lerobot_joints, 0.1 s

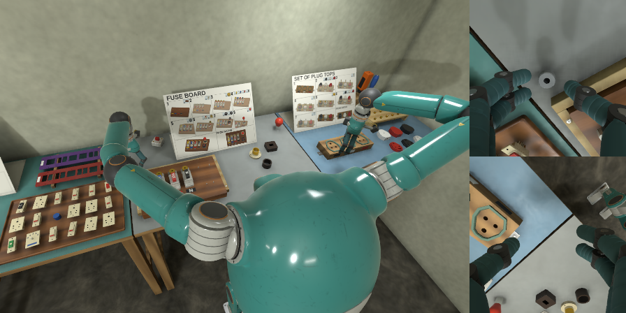R joints 33 119 -33 122 -69 72 66, 302 -443 172, 1 -1 -100, -74 67 -1, 63, tips 0 -40 145, 12 39 147, -12 40 147. L joints 76 54 -69 45 -90 82 -121, 587 420 39, 0 0 -100, -59 -81 0, 36, tips 0 27 145, 12 -26 147, -12 -26 147. Torso joints 485. Base. Camera -220 305 856, 63 -28 -72, -35 -93 6
{"right_j1.pos": 33.0, "right_j2.pos": 118.9, "right_j3.pos": -32.7, "right_j4.pos": 121.8, "right_j5.pos": -69.1, "right_j6.pos": 71.7, "right_j7.pos": 66.3, "right_grip.pos": 50, "right_thumb_x.pos": 0.0, "right_thumb_y.pos": -40.2, "right_thumb_z.pos": 145.2, "right_index_x.pos": 11.5, "right_index_y.pos": 39.3, "right_index_z.pos": 146.7, "right_middle_x.pos": -11.5, "right_middle_y.pos": 39.8, "right_middle_z.pos": 146.9, "left_j1.pos": 76.2, "left_j2.pos": 54.2, "left_j3.pos": -69.4, "left_j4.pos": 44.6, "left_j5.pos": -89.8, "left_j6.pos": 81.5, "left_j7.pos": -120.9, "left_grip.pos": 28, "left_thumb_x.pos": 0.0, "left_thumb_y.pos": 26.9, "left_thumb_z.pos": 145.4, "left_index_x.pos": 11.5, "left_index_y.pos": -25.9, "left_index_z.pos": 146.6, "left_middle_x.pos": -11.5, "left_middle_y.pos": -26.0, "left_middle_z.pos": 146.6, "t1.pos": 485.3, "forward.pos": 0.0, "left.pos": 0.0, "turn_left.pos": 0.0}

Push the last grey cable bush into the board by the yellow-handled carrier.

{"right_j1.pos": 33.0, "right_j2.pos": 118.9, "right_j3.pos": -32.8, "right_j4.pos": 121.9, "right_j5.pos": -69.1, "right_j6.pos": 71.7, "right_j7.pos": 66.3, "right_grip.pos": 50, "right_thumb_x.pos": 0.0, "right_thumb_y.pos": -40.9, "right_thumb_z.pos": 145.4, "right_index_x.pos": 11.5, "right_index_y.pos": 39.3, "right_index_z.pos": 146.8, "right_middle_x.pos": -11.5, "right_middle_y.pos": 39.7, "right_middle_z.pos": 147.0, "left_j1.pos": 75.2, "left_j2.pos": 53.3, "left_j3.pos": -69.5, "left_j4.pos": 43.5, "left_j5.pos": -90.0, "left_j6.pos": 80.3, "left_j7.pos": -121.4, "left_grip.pos": 29, "left_thumb_x.pos": 0.0, "left_thumb_y.pos": 26.8, "left_thumb_z.pos": 145.3, "left_index_x.pos": 11.5, "left_index_y.pos": -26.2, "left_index_z.pos": 146.7, "left_middle_x.pos": -11.5, "left_middle_y.pos": -26.4, "left_middle_z.pos": 147.4, "t1.pos": 485.3, "forward.pos": -0.2, "left.pos": 0.0, "turn_left.pos": 0.0}
